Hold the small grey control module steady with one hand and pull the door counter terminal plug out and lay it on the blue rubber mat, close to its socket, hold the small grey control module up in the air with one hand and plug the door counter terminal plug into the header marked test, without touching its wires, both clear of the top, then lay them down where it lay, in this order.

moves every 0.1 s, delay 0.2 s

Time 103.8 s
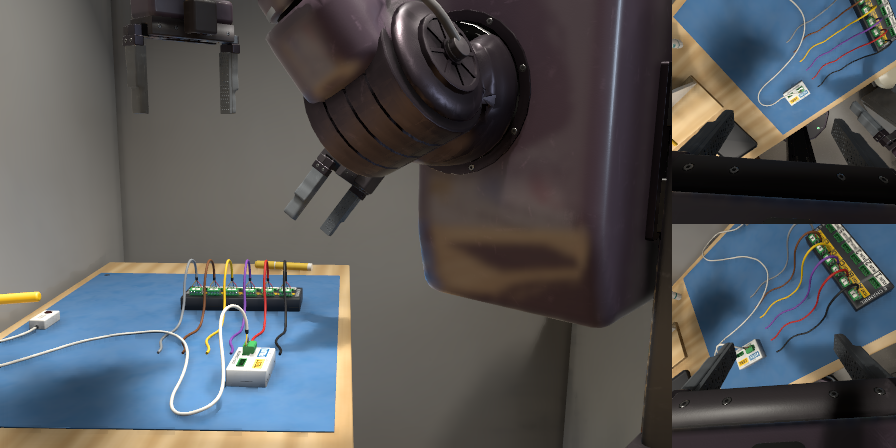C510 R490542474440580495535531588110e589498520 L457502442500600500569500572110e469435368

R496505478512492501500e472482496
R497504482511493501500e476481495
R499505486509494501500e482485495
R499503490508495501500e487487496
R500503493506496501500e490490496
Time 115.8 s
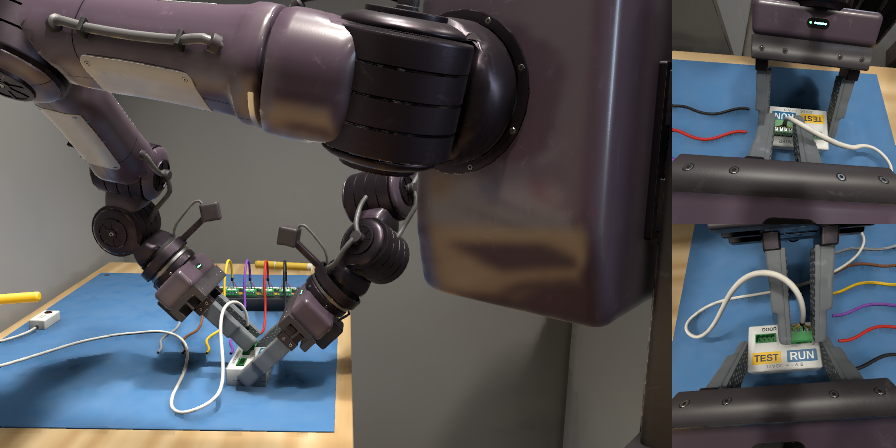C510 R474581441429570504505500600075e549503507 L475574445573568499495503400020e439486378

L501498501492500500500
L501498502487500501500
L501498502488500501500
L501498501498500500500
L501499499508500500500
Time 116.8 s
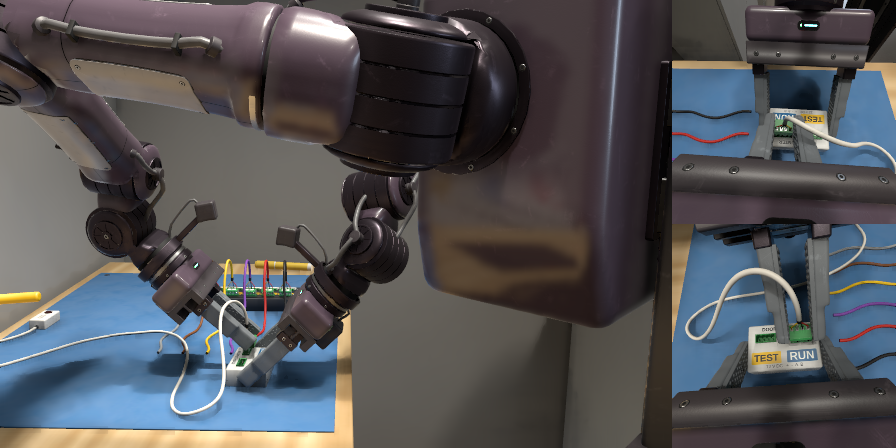C510 R475581441429571504505500600075e550503507 L475573445573568500495506400020e439486376

hold
hold
R502502500 L500497499e501496502
R501501500 L499494500499499500500e501494502
R501500500 L494493500499497500500
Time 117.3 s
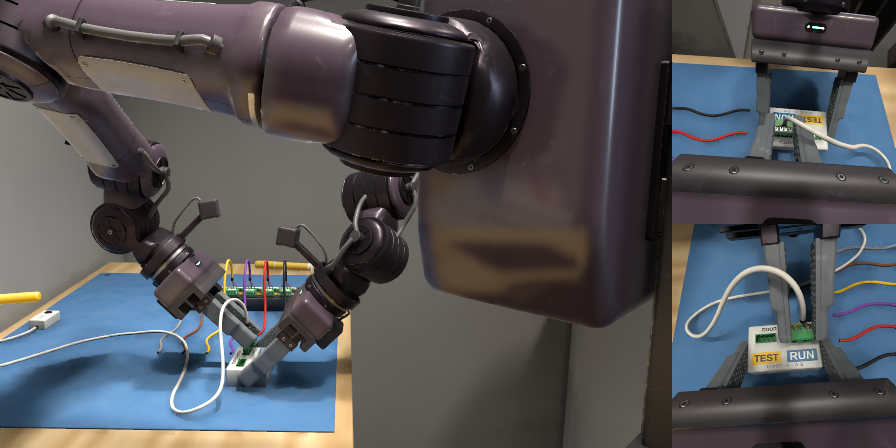C510 R475581441429571504505500600075e549503507 L475573445573568496495500400020e440484380

R501500500500500500500 L487494500500496500500
L480499500501495499500
R501499500 L477505500500493499500
L483511500500494500500
L490515500
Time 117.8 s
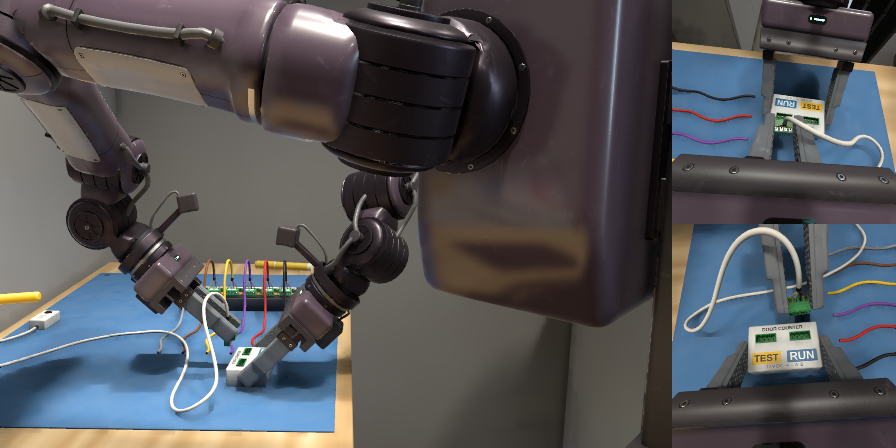C510 R475581441429571504505499600075e549503507 L467572445574567503504499400020e439484377

L497516500500499500500
L501513501
L502508500
L501503500
hold
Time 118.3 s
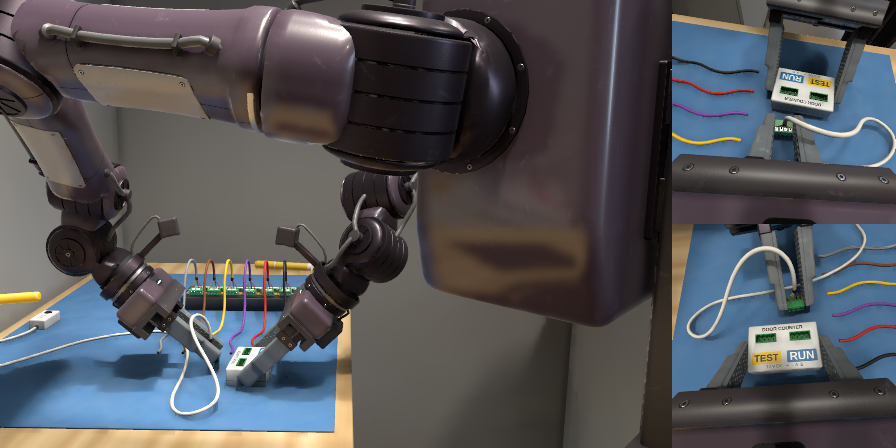C510 R474581441430571504505500600075e549503507 L464580446574567505507500400020e439489379

L501500500500500501500
hold
hold
L501500499500500500517
hold
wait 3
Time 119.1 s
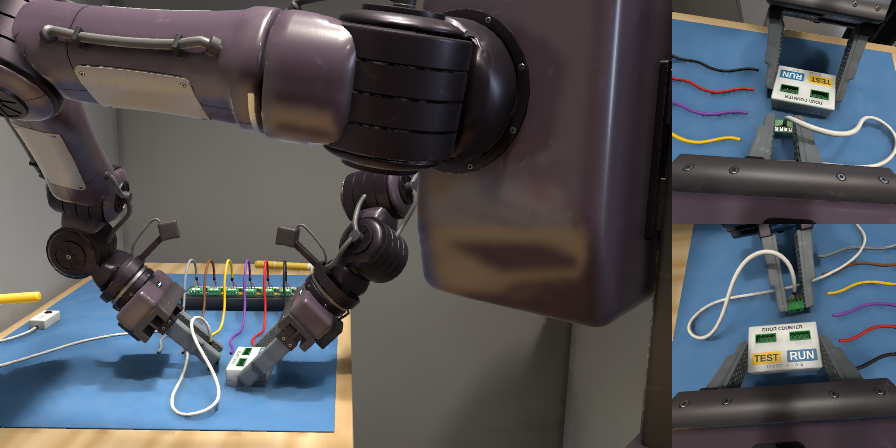C510 R474581441430571504505500600075e549503507 L464580446574567505507500400020e439489379

L502499500
L501498500
L499496500
L495493500
L493491500
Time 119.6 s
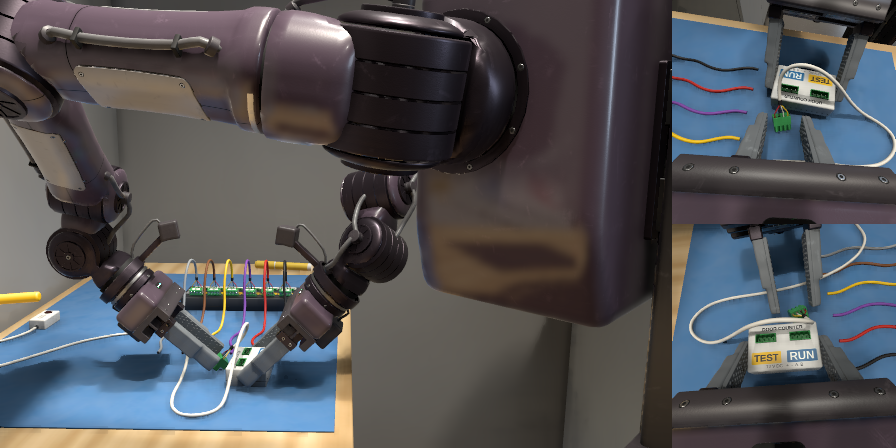C510 R474581441430571504505500600075e549503507 L463580446574568505507500400037e439488379

L493491500500500501500
L495492500
L497495500
hold
L501499499
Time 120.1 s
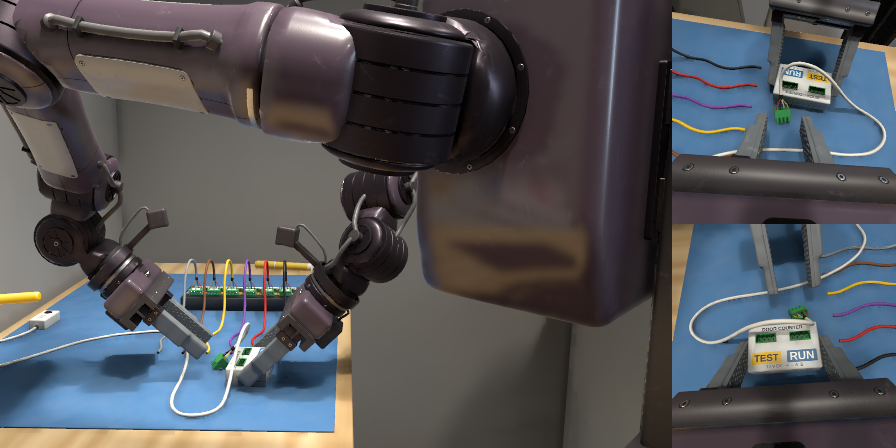C510 R474581441430571504505500600075e549503507 L459576446573568505507500400037e440486379

hold
hold
R502499500 L504500500499499505497
R503499500 L506501501498499511500
R504498499 L507502501497498517500
R505498500 L509503501497497522500
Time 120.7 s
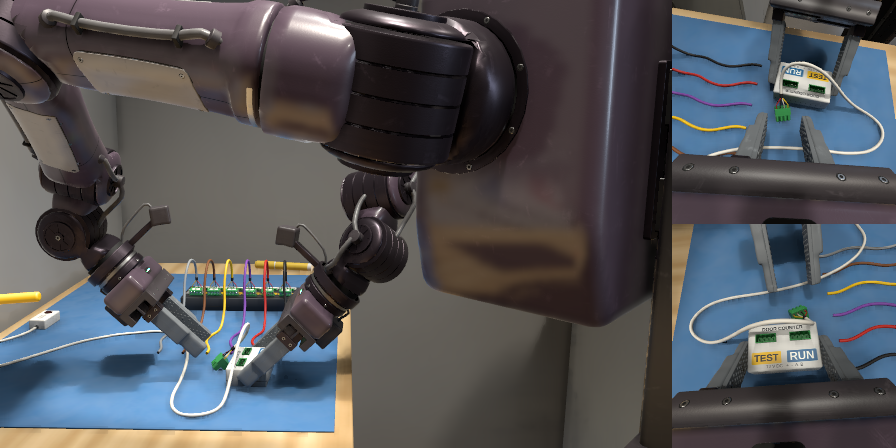C510 R475581441430571504505500600075e550503507 L460576446567574504508499400035e440484378

R505498500 L509503501496497524500
R504498500 L508502501496497524500e506483509
R504498500 L508501501496497524500
R505498500e500495500 L509501501496498523500
R505498499e500496500 L508501501496498522500
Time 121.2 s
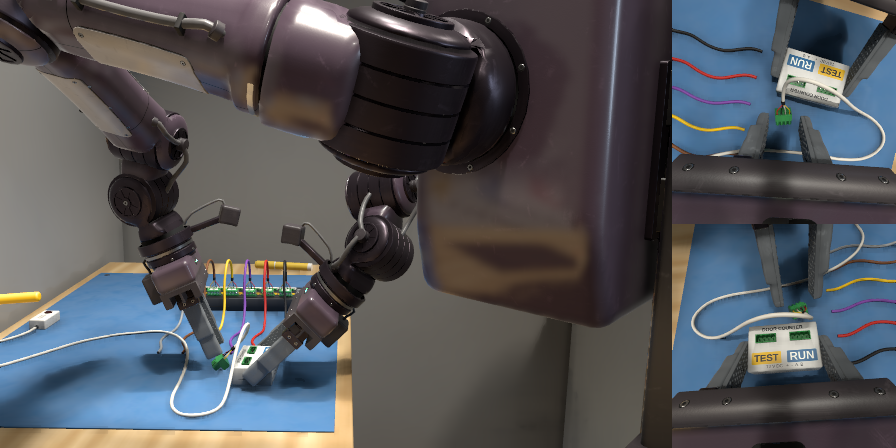C510 R476580441430571504505500600075e550503508 L464578446529596501515496401034e442476378

L507502501496498521500
R502498500 L505505500497498514500
L503507500499499507500
R501499499 L502507499
L501505498
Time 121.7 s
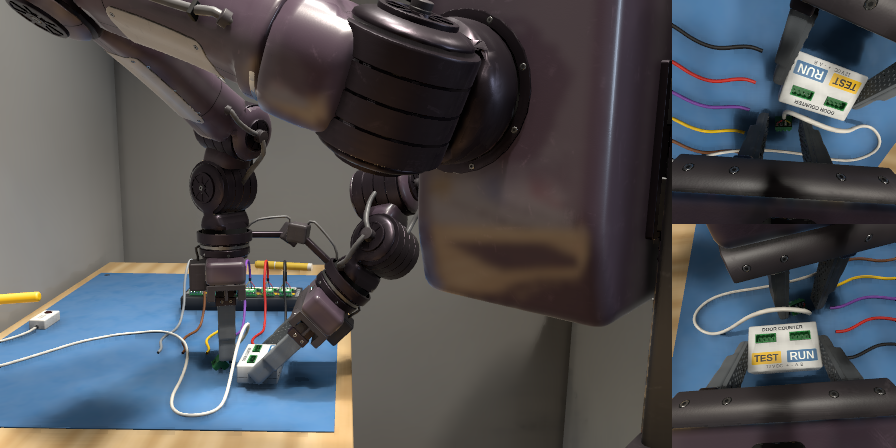C510 R478580441429571504505500600075e550502508 L467580447499600496519496402034e446472390

hold
hold
hold
L501499500500496498500
L500499501501493496467
L500499500501494497500
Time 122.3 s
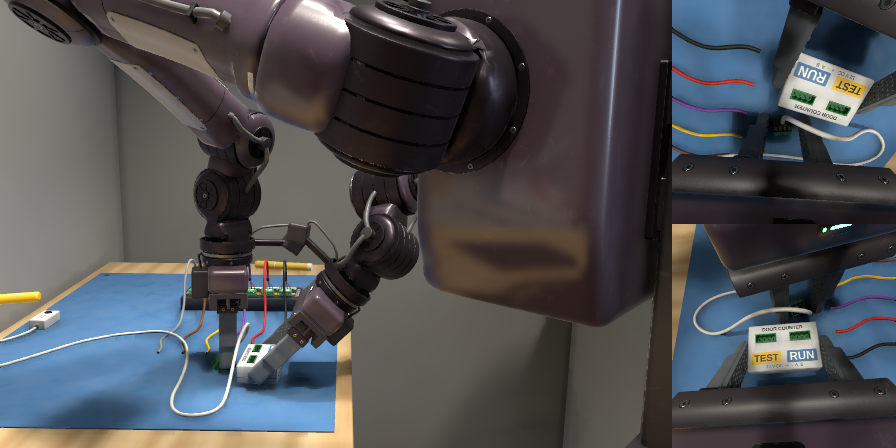C510 R478580441430571504505500600075e550502508 L467582447499600496520496402034e446473389

hold
hold
L501499500
hold
hold
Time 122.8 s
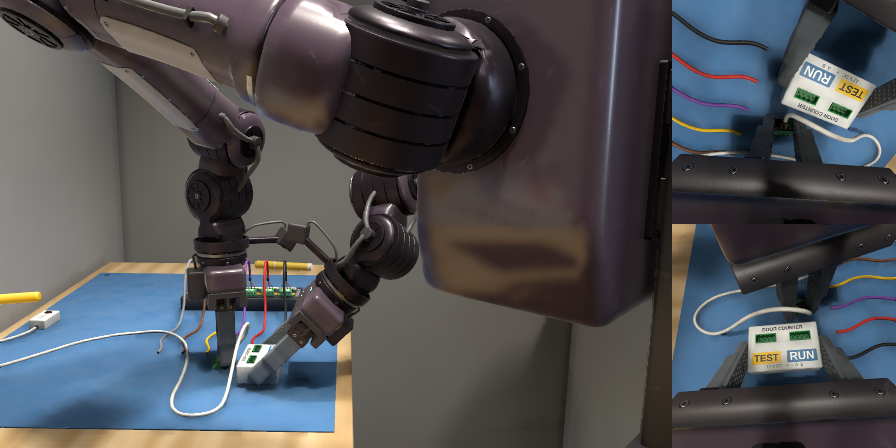C510 R478580441430571504505500600075e550502508 L466581447503600497526496404020e445474388

hold
R501497500 L501494499501502496500
R501495500 L501488499502504490500
R501491499 L500480499503505483500
R501489499 L500473499503507478500
R501487499 L500469498503509474500
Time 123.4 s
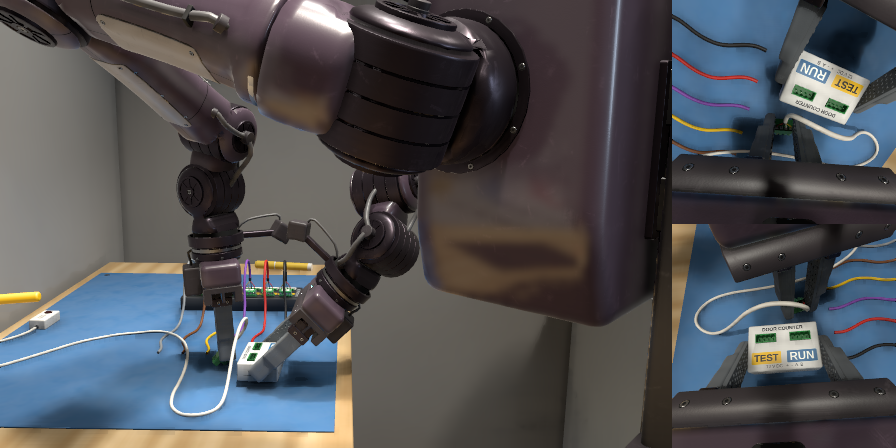C510 R478579441429571504505500600075e551502508 L466578447513599498522495403020e443474381

R500487500 L501467498504509473500e499498490
R497486501 L503469495504509474500e500499495
R494485502 L507472491503508476500
R490485503 L511479486502507479500
R487485504e498489499 L513486483502506483500
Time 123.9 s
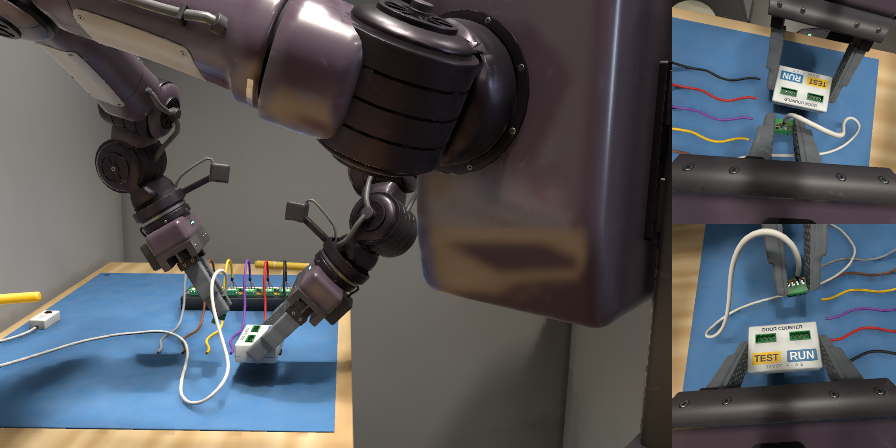C510 R477572441430571504505500600075e551500508 L466561445558582499503496400020e442474374

R490489503 L511493485501504488500
R494493501 L509498490501503492500
R498496501 L506502496
L503503499
hold
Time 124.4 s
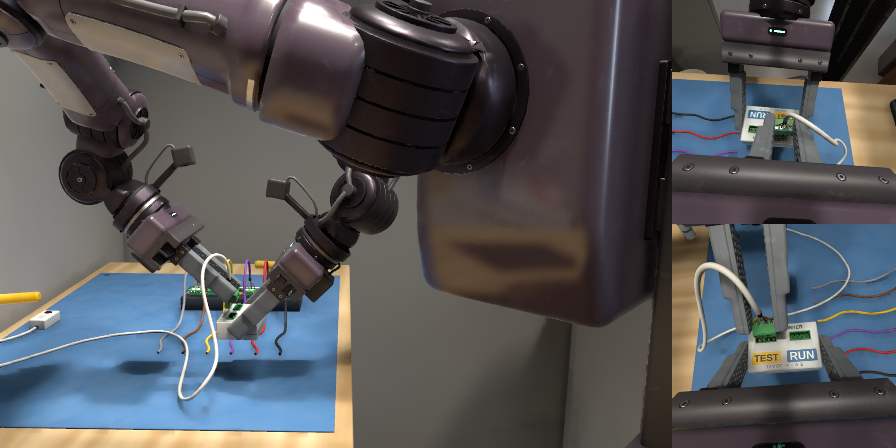C510 R471566443430571504505500600075e549497508 L471556438576565496494500400020e441476371

R501499500
hold
hold
L501500500499500499500
L500501500498500498500
hold
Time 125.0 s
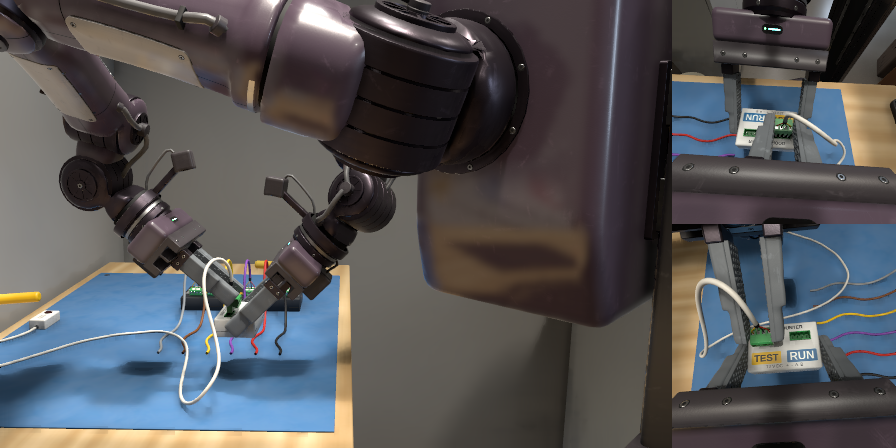C510 R471566443430571504505500600075e550497508 L471557438576565495494500400020e441476372

L501501500
L502502500
L502502500
hold
hold
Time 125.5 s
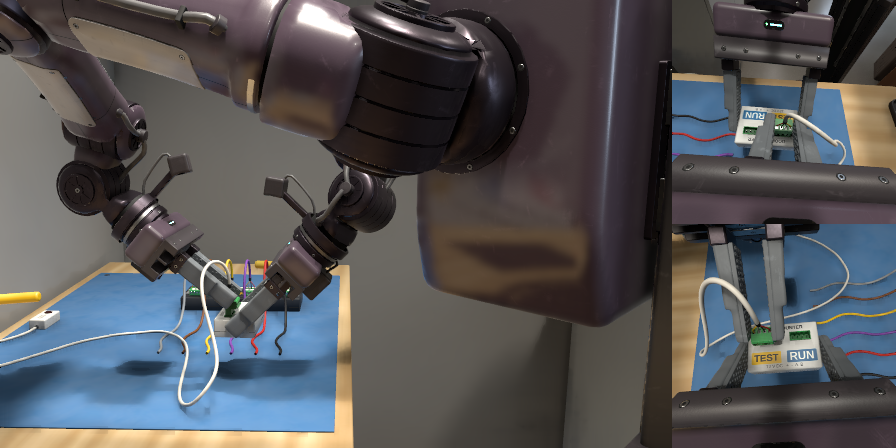C510 R471566443430571504505499600075e550497508 L471558438577563494494498400020e441477373

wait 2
R501497500 L502501500499500501500
L502501501494500501500
R501496500 L502501501491500501500
L502502501498500501500
L502502498508500501500
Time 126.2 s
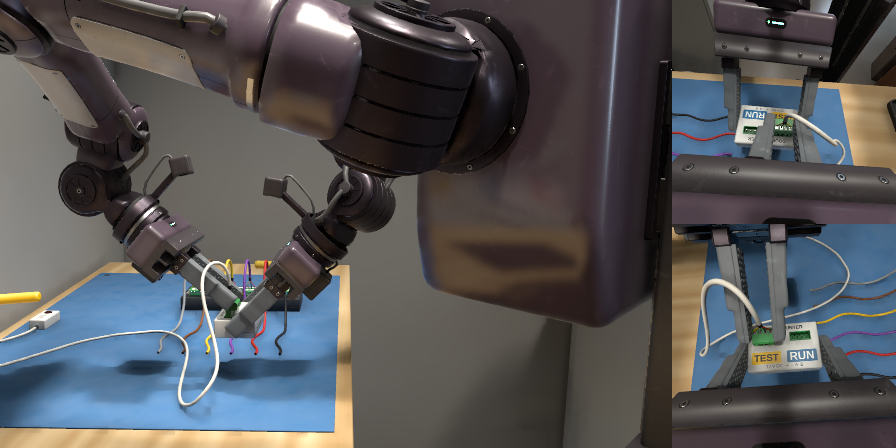C510 R471566443430571504505499600075e549497508 L471558439577563491494493400020e442475378

L502502496513499500500
L502501496512499499500
R501497499 L501502498502500500500
L502502502492500501500
L503502504487500502500
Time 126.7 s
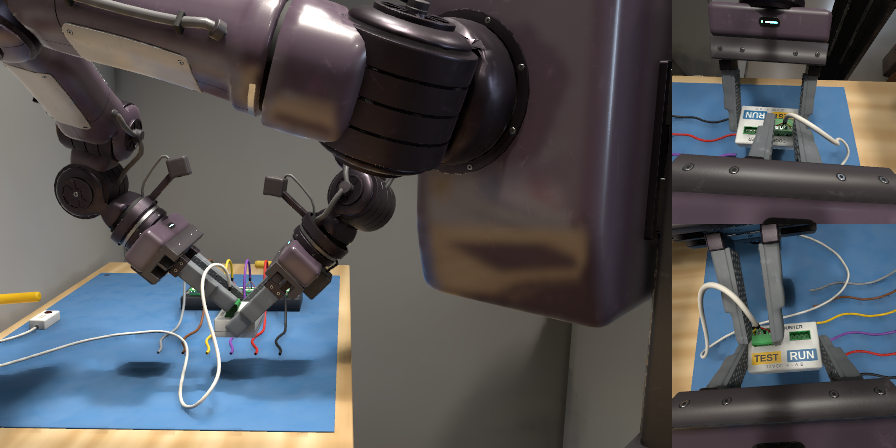C510 R471566442430571504505499600075e549497508 L471559438577564500494506400020e440478370

L503502503488500501500
L502502499497500500500
L502502496508500500500
L501502495513500500500
L501501496512500500500
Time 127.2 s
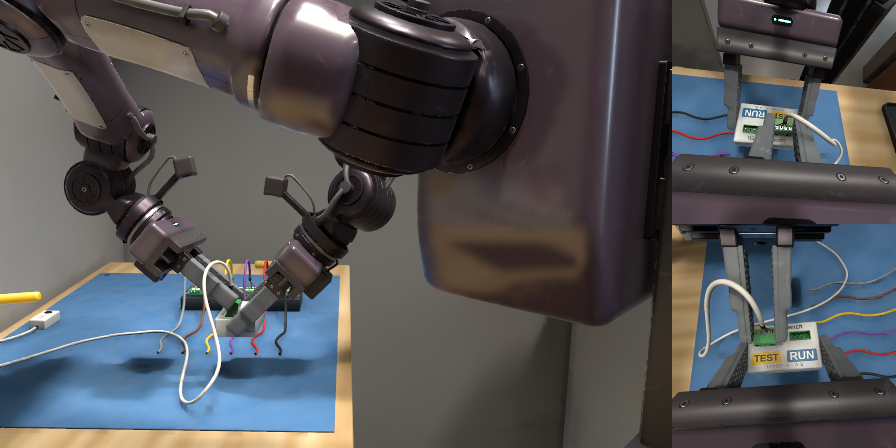C510 R471566443430571504505499600075e549497508 L471559439577564491494493400020e441477375

L502502499502500501500
L502502502492500501500
L503502504487500501500
L503502502488500501500
L502502499497500501500
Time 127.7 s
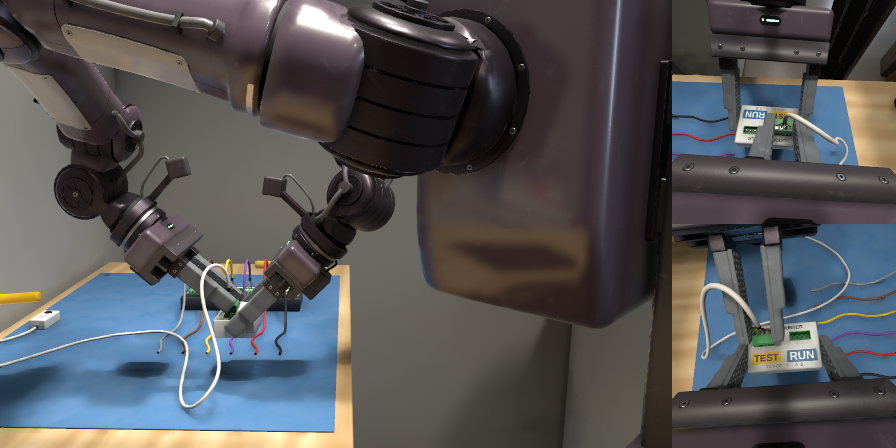C510 R471566443430571504505499600075e549497508 L471559438577564494494498400020e441477376

L502502497507500500500
L501501496507500500500
L501501498
hold
hold
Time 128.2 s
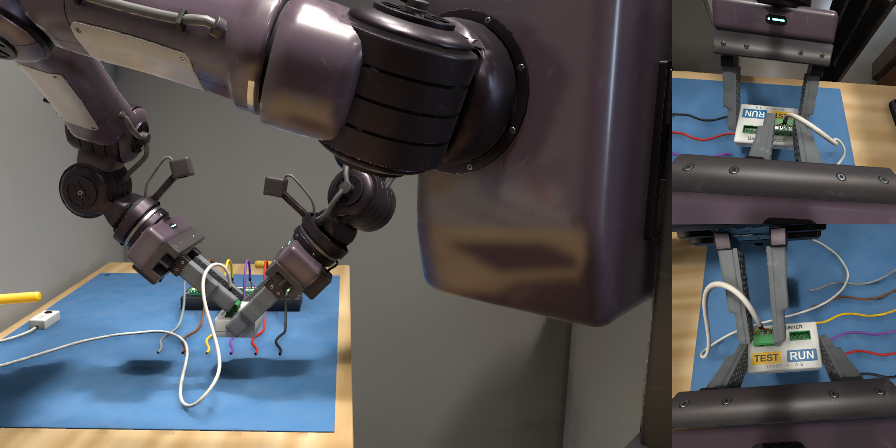C510 R471566443430571504505499600075e549497507 L471559438577564494494498400020e441477374

hold
hold
L502502498501500501500
R501497499499500501500
L502502500497500500500
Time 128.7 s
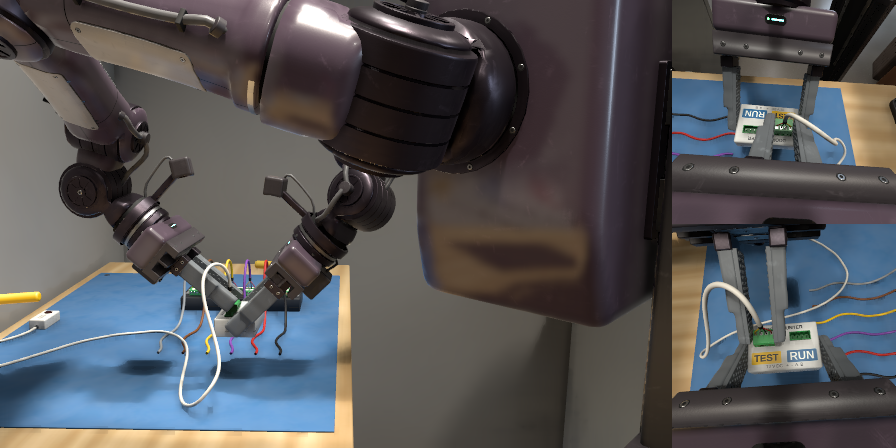C510 R471566443430571504505499600075e549497508 L471559439577564494494497400020e440477374

L502503501493500500500
L503503500499500501500
R502496500 L503503498508500501500
L502502496512500500500
L501503496511500500500
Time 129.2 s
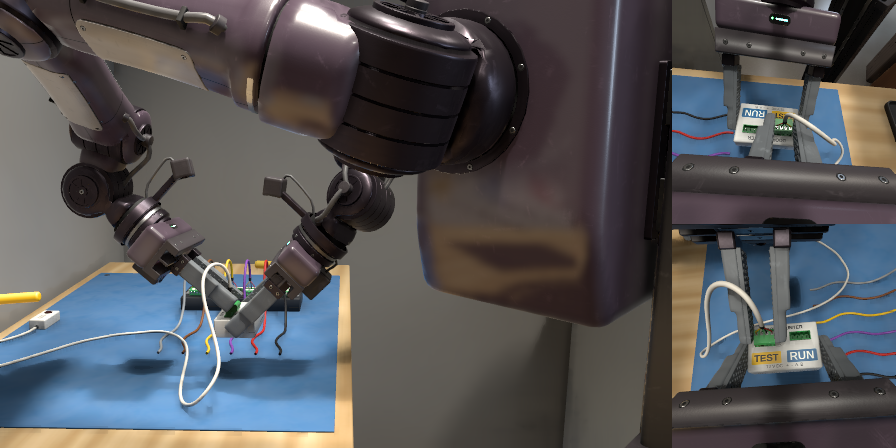C510 R471566443430571504505500600075e550497508 L471559439577564493494496400020e440478373

L502503499502500500500
L502503501492500501500
L503503502487500501500
L503503502488500501500
L502503499498500501500
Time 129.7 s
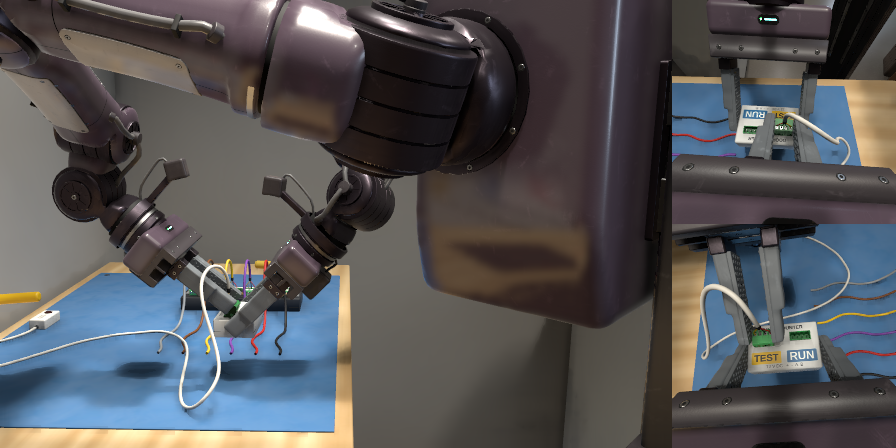C510 R471566443430571504505500600075e550497508 L471559438577564495494500400020e440478375

L502503497508500501500
L502503495512500500500
L502503496511500500500
L502503499502500501500
L502503501492500501500
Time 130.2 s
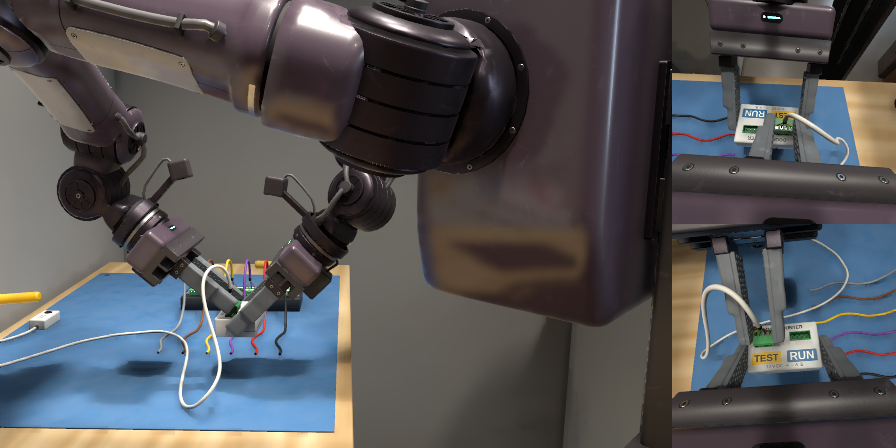C510 R471566443430571504505499600075e549497508 L471560438577563499494505400020e439480368

L503503502488500501500
L503503501489500501500
L502503499497500501500
L502503497507500501500
L502503496512500500500
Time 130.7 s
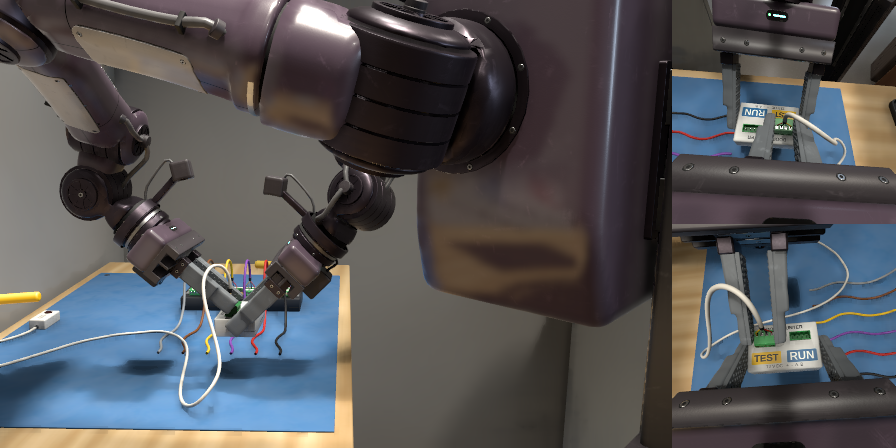C510 R471566443430571504505500600075e550497508 L471560439577563491494494400020e441478376

L502502496511500500500
L502502499502500500500
L502503501493500501500
L503503502490500501500
L503502501492500501500
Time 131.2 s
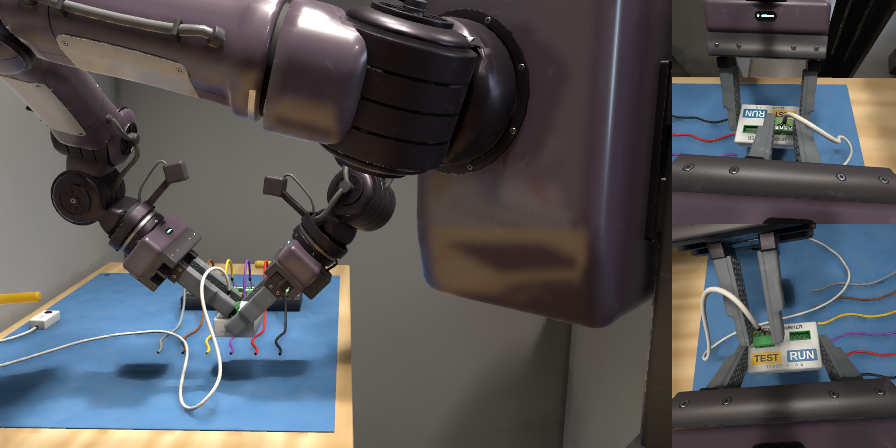C510 R471566443430571504505499600075e550497508 L471560438577563499494505400020e440480371

L502502499498500501500
L502502497503500501500e499499495
R501497498 L502502497505500501500
L502502498504500500500
L502502499501500500500
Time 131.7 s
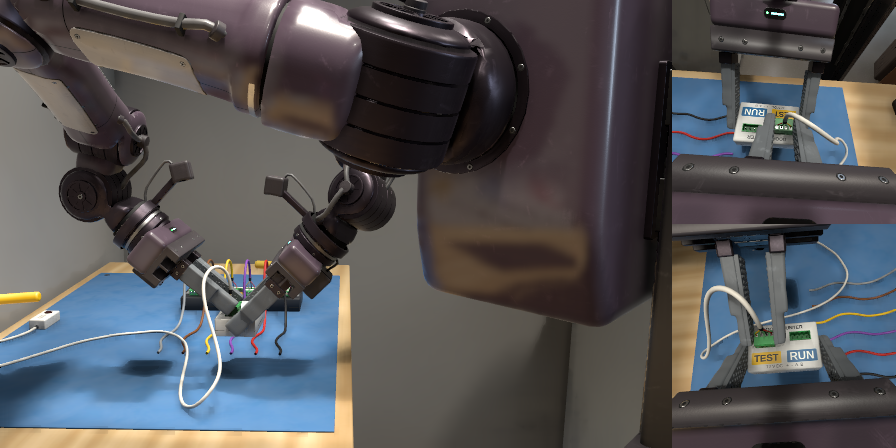C510 R471566443430571504505500600075e550497508 L471560438577564496494500400020e440478372

L502502500498501501500
hold
hold
hold
R501498499 L502501498
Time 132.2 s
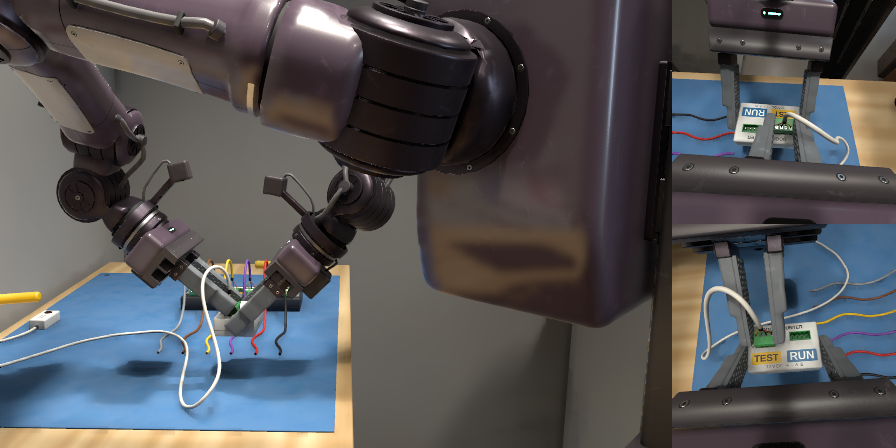C510 R471566443430571504505500600075e550497508 L471560439577564496494500400020e440478373

R502499499500500501500 L502500499
R502500500
L502499500
hold
hold
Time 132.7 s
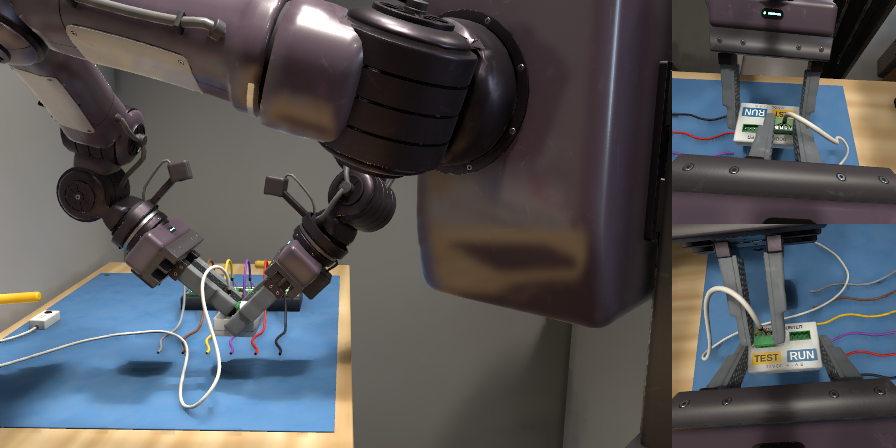C510 R471566443429571504505500600075e550497508 L471560438576564495494500400020e440478373

R502501499 L502499499
hold
L502498500500500500510
R502500500 L502498500500500500508
hold
hold
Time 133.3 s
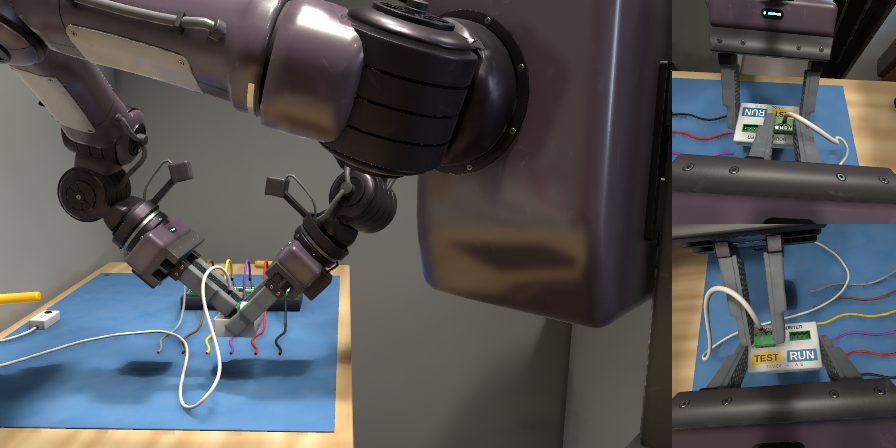C510 R471566443429570504505500600075e550497508 L471560438576564495494500400020e440478372

hold
hold
L501499500
L498496500
R503499499 L493492501
R504500498 L488488502
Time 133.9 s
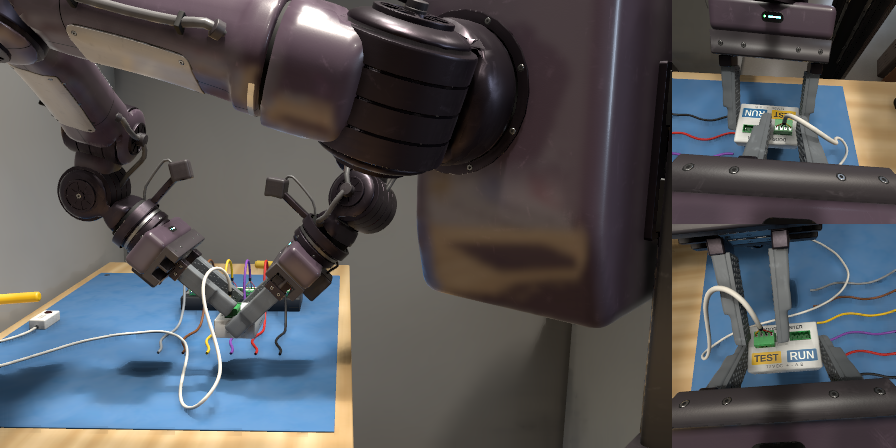C510 R471566443429571504505500600075e550497508 L471560438577564495494500400028e440478373

R505502498 L484485503500500501500
R506508498 L483485503500500504500
R507515498 L486487504500500506500
R507520498501500499500e499508499 L489490505500500508500
R506522497e497507499 L491492505500500509500
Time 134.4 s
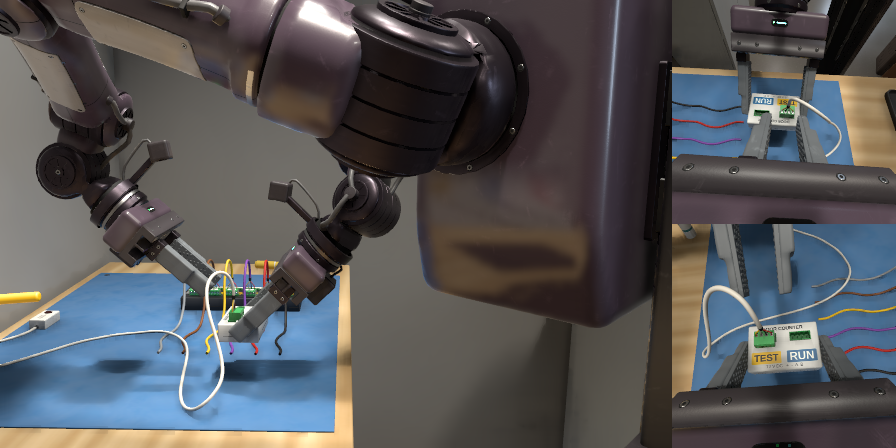C510 R473569442429571504505500600075e550500508 L462553440574567496494500400028e443471376

R505520497e499506499 L493494504501500507500
R504515498e501506501 L496496503501500506500
R502509498e501505499 L499497501
R502506499e500502500
R502503500
